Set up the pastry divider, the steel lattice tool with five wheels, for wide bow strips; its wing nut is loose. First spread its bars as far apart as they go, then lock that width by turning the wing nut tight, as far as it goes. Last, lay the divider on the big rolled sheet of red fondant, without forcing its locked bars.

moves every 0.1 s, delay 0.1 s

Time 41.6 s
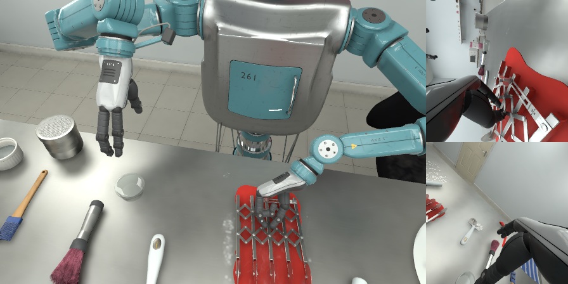C547 R457602351500600500481500402096t515488623i521606624m504606625e412586419 L532665334492577437600508497000t515463622i516444623m507457569e630609365

L504481512t500500499i500500499
L508472515t500502500i500497500m500500502e510481502
L513465515t499506501i499494501m500500502
L519461513t500507502i499493502m500500502
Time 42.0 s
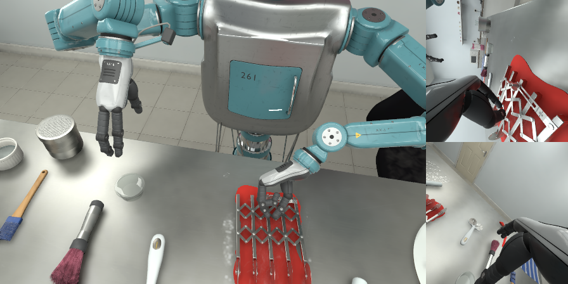C547 R457602351500600500481500402096t515488623i521606624m504606625e412586419 L534658338492577437600508496000t515463622i516443623m507457570e633605366

L521461509t500506502m500500502
L522464505t500504501i499496501m500500502
L521470501m499500502
L519475498m499500502
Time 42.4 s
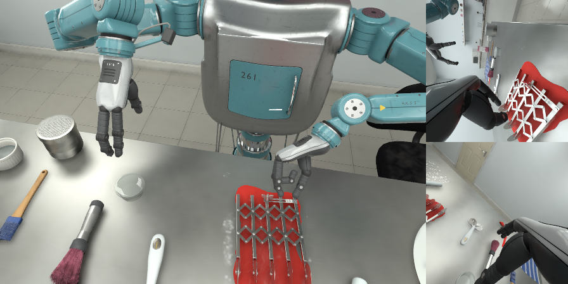C547 R457602351500600500481500402096t515488623i521606624m504606625e412586419 L543641342492577437600508497009t515470624i515436625m507457572e642594371

L514483497t500501500
L506492499m500500501
hold
hold
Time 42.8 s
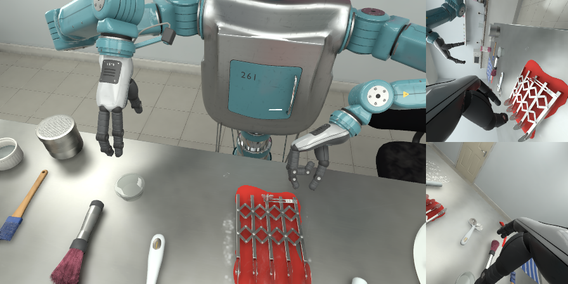C547 R457602351500600500481500402096t515488623i521606624m504606625e412586419 L548634342492577437600508496010t515471624i515435625m506457574e648589376

hold
hold
hold
hold
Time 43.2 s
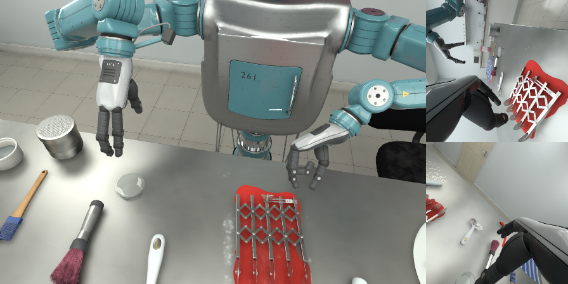C547 R457602351500600500481500402096t515488623i521606624m504606625e412586419 L548634342492577437600508497011t515471624i515435625m506457574e648589376

hold
hold
hold
hold
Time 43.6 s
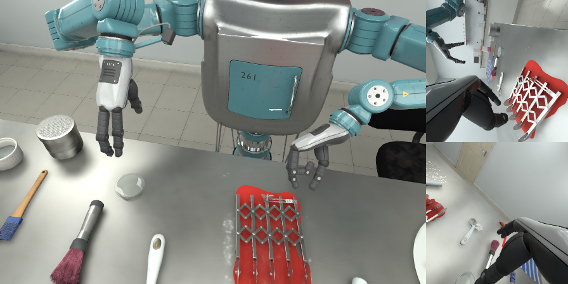C547 R457602351500600500481500402096t515488623i521606624m504606625e412586419 L548634342492577437600508497011t515471624i515435625m506457574e648589376

done
